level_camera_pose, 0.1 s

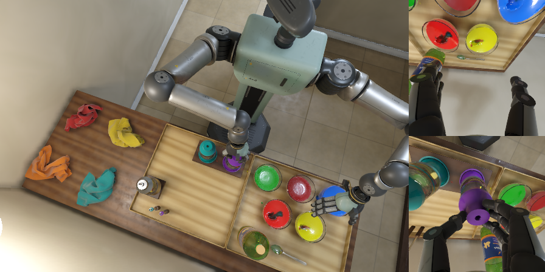R 138 1007 179, 9 98 -19, 100 -9 -1, 37, tips 0 -26 143, 23 19 143, 0 28 146, -23 15 146. L 508 949 -71, -16 87 -48, 95 0 -33, 126, tips 0 75 145, 23 -74 147, 0 -74 146, -23 -74 147. Base. Camera 1232, -1 96 27, 100 1 0
R534752295509598481600491499037t500500500i500500500m500500500r500500500 L627737232484587452595500467126t500500500i500500500m500500500r500500500 B500500500

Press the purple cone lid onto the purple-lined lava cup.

R534753295508598482600491499022t500536482i500486497m500477493r500479492 Lt500499500r500501500
